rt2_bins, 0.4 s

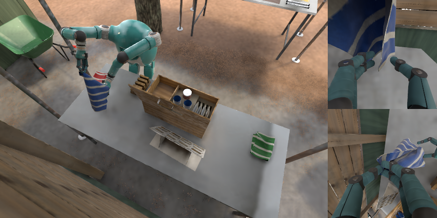R 586 -156 464, 62 0 -78, -78 0 -62, 0, tips 0 -7 146, 12 5 147, -12 4 147. L 566 -158 113, 98 -10 -17, -10 -100 0, 34, tips 0 26 146, 12 -25 147, -12 -25 146. Base. Camera 1249 650 1382, -47 -15 -87, -25 97 -3

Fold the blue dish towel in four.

0 128 128 128 128 128 128 255 128 128 128 128 128 128 128 128 128 131 127 128 128 128 128 189 128 126 128 128 130 128 128 129 128 128 128 128
